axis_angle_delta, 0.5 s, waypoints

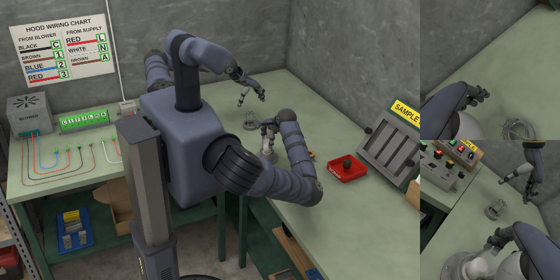R 483 169 953, 4 11 -99, 30 95 12, 40, tips 15 18 124, 24 73 125, 6 73 125, -10 43 56, -22 42 51. L 566 407 997, 0 0 -100, -99 14 0, 96, tips 15 12 123, 21 -106 124, 4 -106 125, -12 -104 122, -28 -100 105. Base. Camera -384 -891 1911, 40 71 -57, 86 -51 -3

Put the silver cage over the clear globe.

right position: 0.0 0.0 -0.6; gripper: 2.6; thumb: 0.2 2.2 -0.5; index: -0.1 -1.0 -0.2; middle: 0.0 -1.2 -0.4; ring: 0.0 0.0 0.0; little: 0.0 0.0 0.0
left position: -0.1 0.1 -3.8; gripper: 9.1; thumb: 0.0 -0.5 0.1; index: 0.0 0.6 0.2; middle: 0.0 0.2 0.0; ring: 0.0 0.1 0.0; little: 0.0 -0.2 -0.1
base: 0.0 0.0 0.0
